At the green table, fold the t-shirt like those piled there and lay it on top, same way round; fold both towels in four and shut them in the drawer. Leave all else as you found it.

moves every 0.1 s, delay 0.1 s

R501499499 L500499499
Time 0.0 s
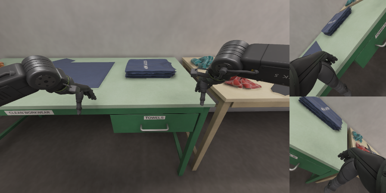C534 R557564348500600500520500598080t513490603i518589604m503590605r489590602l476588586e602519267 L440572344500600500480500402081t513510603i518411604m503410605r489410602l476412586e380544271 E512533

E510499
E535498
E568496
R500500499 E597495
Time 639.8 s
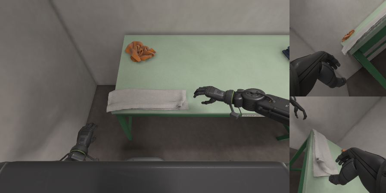C557 R571627328469593521424462553040t513513604i518566605m503566605r490566602l477568592e629559249 L437648291500588547500547412035t513484604i518437605m503437605r490437602l477435592e424595181 E500557

hold
hold
hold
B502504500
B507513500
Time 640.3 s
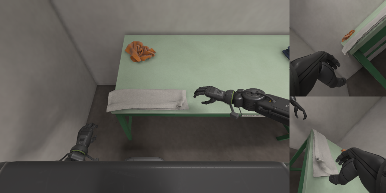C557 R572627328469593521424462553040t513513604i518566605m503566605r490566602l477568592e629559249 L437648291500588547500547412035t513484604i518437605m503437605r490437602l477435592e425596181 E500557

B514526499
L496502502500500499500 B521538499
B525547499
B527552500
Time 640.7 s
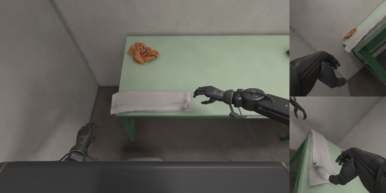C557 R570627328469592522424462553040t513513604i518566605m503566605r490566602l477568592e627559250 L436647291499588547500547412035t513484604i518437605m503437605r490437602l477435592e422596182 E500557

L500500500 B528552499
B526548499
B521540499
B515529500
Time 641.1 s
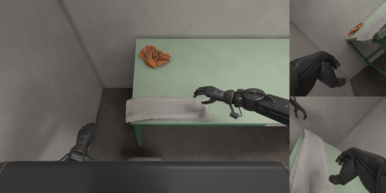C557 R572627328469593521424463553040t513513604i518566605m503566605r490566602l477568592e630559249 L437648291500588547500547412035t513484604i518437605m503437605r490437602l477435592e426596180 E500557

B509517500
hold
hold
hold
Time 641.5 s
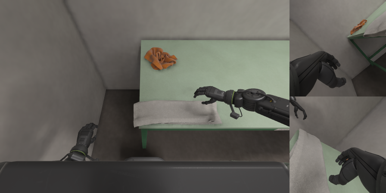C557 R572627328469593521424463553040t513513604i518566605m503566605r490566602l477568592e630558248 L438648290500588547500547412035t513484604i518437605m503437605r490437602l477435592e426595180 E500557

hold
hold
hold
hold
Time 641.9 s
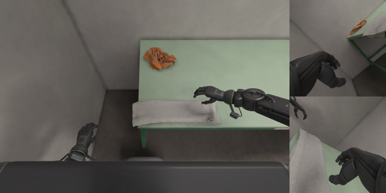C557 R571627328469593521424462553040t513513604i518566605m503566605r490566602l477568592e628559249 L437648291500588547500547412035t513484604i518437605m503437605r490437602l477435592e425596180 E500557

hold
hold
R496499503501501501500
R488498511503502503500
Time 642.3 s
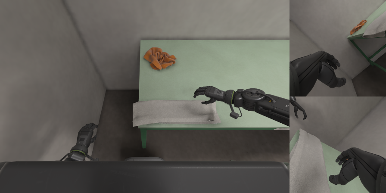C557 R571627328469593521424462553040t513513604i518566605m503566605r490566602l477568592e629559249 L437648291500588547500547412035t513484604i518437605m503437605r490437602l477435592e425596181 E500557

R475496523505505507500
R461495537507508510500e490524527
R445493549508512513500e484530539
R431494558507514512500e476533552
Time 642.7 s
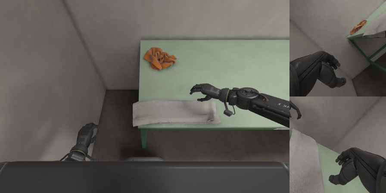C557 R565626334464590527429456554040t513513604i518566605m503566605r490566602l477568592e627563253 L437648291500588547500547412035t513484604i518437605m503437605r490437602l477435592e425596181 E500557

R416497559502515509500
R402501553496513503500e454530574
R390506539490508495500e442522581
R381512518484500485500e431511583
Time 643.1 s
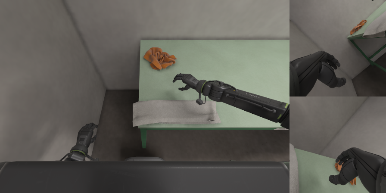C557 R542625352459584536443446562040t513513604i518566605m503566605r490566602l477568592e618573271 L437647291500588547500547412035t513484604i518437605m503437605r490437602l477435592e425596180 E500557

R380516492479490475500e421497582
R387517466477480466500e414485576
R402514443477472459500e411472567
R424509429478466455500
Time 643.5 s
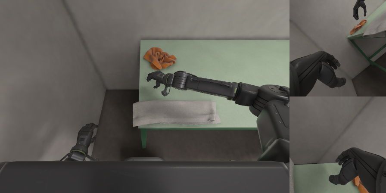C557 R506630354476596517432471567040t513513604i518566605m503566605r490566602l477568592e596575296 L437648291500588547500547412035t513484604i518437605m503437605r490437602l477435592e425596180 E500557

R448503424480463455500
R470498428482464458500e424459530
R485495438485467463500e436464519
R495493451488474470500e447469512
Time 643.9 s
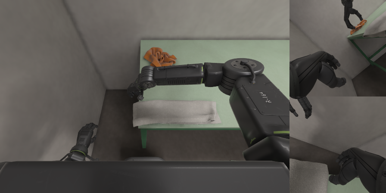C557 R487632332521598495410521538040t513513604i518566605m503566605r490566602l477568592e570564311 L437648291500588547500547412035t513484604i518437605m503437605r490437602l477435592e426595180 E500557

R500493466491481479500e464479506
R502495481e478486503
R502497491497495494500e490493501
Re497499500
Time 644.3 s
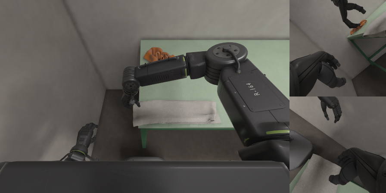C557 R487630319548588494413548513040t513513604i518566605m503566605r490566602l477568592e557556314 L437648291500588547500547412035t513484604i518437605m503437605r490437602l477435592e426595180 E500557

hold
hold
hold
R496505499500499498500t500499500m500501500r500501500l500501500
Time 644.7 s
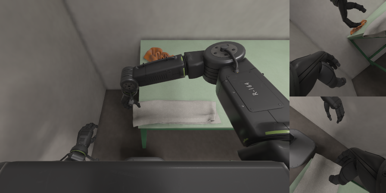C557 R487630318550586494414550511040t513513604i518566605m503566605r490566602l477568592e555556314 L437648291500588547500547412035t513484604i518437605m503437605r490437602l477435592e425596180 E500557

R492511498500498496500t500493500i500506500m500507500r500507500l500506500
R489516497500498494500t500488500i500512500m500512500r500512500l500509499
R488517497500497493500t500486500i500513500m500513500r500513500l500509498
R489517497499497492500i500509500l500507497
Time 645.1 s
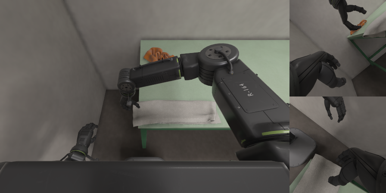C557 R485633318553585494416553510052t512507605i518572605m503572606r490572602l477574592e551558314 L437648291500588547500547412035t513484604i518437605m503437605r490437602l477435592e425596180 E500557

R491517497499497492500t500495500
R492517498500497493500e478518494
R494517498500497493500e481521493
R495517498500497493500e481520493
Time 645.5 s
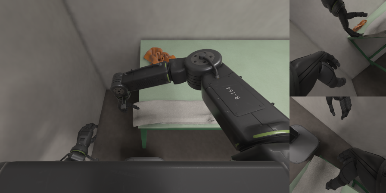C557 R482639317560580495421561507070t512498605i518581605m503580606r490581602l477579590e543562312 L437648291500588547500547412035t513484604i518437605m503437605r490437602l477435592e426596180 E500557

R497517498500497492500e482519492
R498516498500497492500e482518492
R499515498500497493500e484517492
R501516498500497494500e487518492
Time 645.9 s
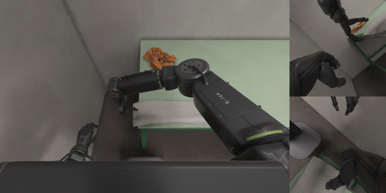C557 R481644317567574497426567504070t512498605i518581605m503580605r490581602l477579590e537568310 L437648291500588547500547412035t513484604i518437605m503437605r490437602l477435592e426596180 E500557

R503516498500498495500e491518492
R505517499500499495500e494518492
R508516499500500495500e497517493
R509514499500500496500e499515494
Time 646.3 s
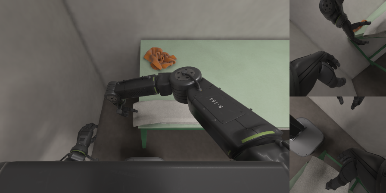C557 R482649317572570498430572502070t512498605i518581605m503580605r490581602l477579590e534573308 L437648291500588547500547412035t513484604i518437605m503437605r490437602l477435592e426596180 E500557

R511510499500500496500e502512496
R512507499
R513503499500500498500
R513501499
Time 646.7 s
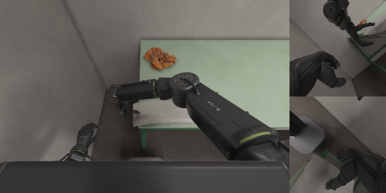C557 R485653317575566498434575502070t512498605i518581605m503580605r490581602l477579590e534577306 L437648291500588547500547412035t513484604i518437605m503437605r490437602l477435592e426595180 E500557

R514500499500500499500
R515500500
R516499499500500499500
R517499499
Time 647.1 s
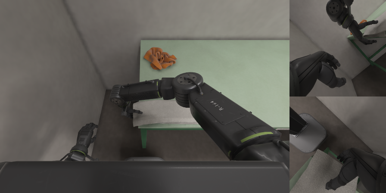C557 R489653317576566498434576502070t512498605i518581605m503580605r490581602l477579590e538577307 L437648291500588547500547412035t513484604i518437605m503437605r490437602l477435592e425595180 E500557

R517499499500500499500
R513499499
hold
hold
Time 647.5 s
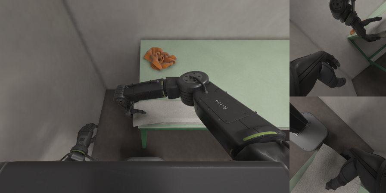C557 R493653317576565498435576502070t512498605i518581605m503580605r490581602l477579590e542577308 L437648291500588547500547412035t513484604i518437605m503437605r490437602l477435592e425595180 E500557

hold
hold
R500497500t500504500i500495500m500495500r500495500l500494501
R499495500
R499493500t500504500i500495500r500495500l499495501e498493502
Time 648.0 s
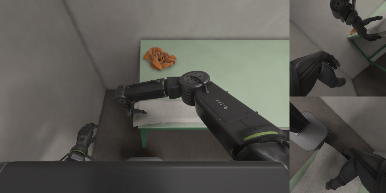C557 R494653317576565498435576502068t512498605i518580605m503579606r490580602l478577591e543577308 L437648291500588547500547412035t513484604i518437605m503437605r490437602l477435592e425595180 E500557

R498493499t500504500i500495500m500495500r500495500l499499499e497491503
R498493499t500504500i500495500m500495500r500495500l499501499
R498493499t500504500i500495500m500495500r500495500l499502499
R498493499t500504500i500495500m500495500r500495500l499502498
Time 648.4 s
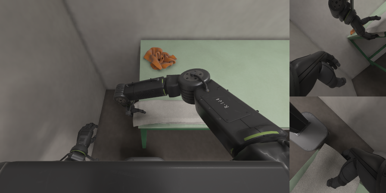C557 R493651317576565498435576502056t513504605i518573605m503573606r490573602l478569593e542575309 L437648291500588547500547412035t513484604i518437605m503437605r490437602l477435592e425595180 E500557

R498494499t500504500i500495500m500495500r500495500
R498495499t500504500i500495500m500495500r500495500l500503499
R498496499t500504500i500495500m500495500r500495500l500506499
Rt500504500i500495500m500494500r500495500
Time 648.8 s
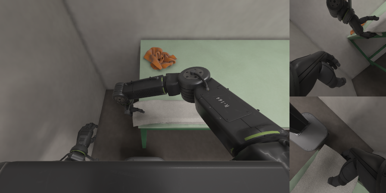C557 R492649317576565498435576502046t513508605i517567605m503567606r490567602l477571592e542574309 L437648291500588547500547412035t513484604i518437605m503437605r490437602l477435592e425595180 E500557

R499498499500500501500t500504500i500495500m500494500r500495500
R498498500t500505500i500495500m500494500r500495500
R498498500t500505500i500495500m500494500r500495500
R498498500500500501500t500505500i500495500m500494500r500495500
